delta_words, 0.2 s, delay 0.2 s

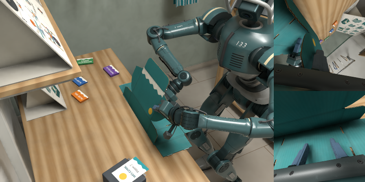R 53 963 1048, -78 52 -36, -42 0 91, 60. L 67 840 899, -53 42 74, -63 -78 0, 0. Base. Camera 1840, -1 64 77, 100 2 0

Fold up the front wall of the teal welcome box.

R right 1 down 11 away 2 tipaway 1 tipright 2 L right 56 down 33 away 28 tipnear 4 ccw 2 tipright 3 open 1 B500500500
